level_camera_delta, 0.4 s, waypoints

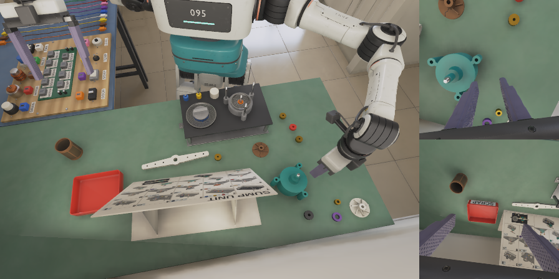R -414 448 434, 5 88 -48, 99 0 12, 128. L 324 674 226, -2 100 3, 81 0 59, 41. Base. Camera 1572, -3 90 44, 100 3 0

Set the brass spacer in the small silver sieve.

R500500500 L557534436497517498494 B500500500
